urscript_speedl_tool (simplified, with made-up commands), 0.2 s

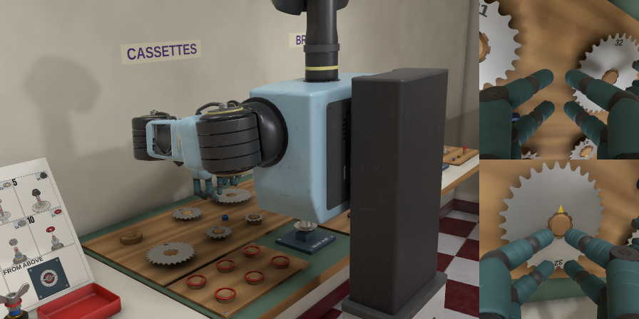R -52 473 1470, -15 92 -37, -35 -40 -85, 9, tips 19 -13 131, 19 13 131, -19 12 131, -19 -13 131. L -99 473 1357, 14 92 36, 35 -38 85, 10, tips 19 13 131, 19 -13 131, -19 -12 131, -19 13 131. Base. Camera 530, -1 27 96, 100 4 0

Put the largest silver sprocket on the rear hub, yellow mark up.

right: speedl(in_tool([0.000, 0.000, 0.000, 0.00, 0.00, 0.00]), a=5)
right: rq_move(232)
right: set_thumb([0.000, 0.000, 0.000])
right: set_index([0.000, 0.000, 0.000])
right: set_middle([0.000, 0.000, 0.000])
right: set_ring([0.000, 0.000, 0.000])
left: speedl(in_tool([0.000, 0.000, 0.000, 0.00, 0.00, 0.00]), a=5)
left: rq_move(232)
left: set_thumb([0.000, 0.000, 0.000])
left: set_index([0.000, 0.000, 0.000])
left: set_middle([0.000, 0.000, 0.000])
left: set_ring([0.000, 0.000, 0.000])
set_base([-0.002, -0.169, 0.01])
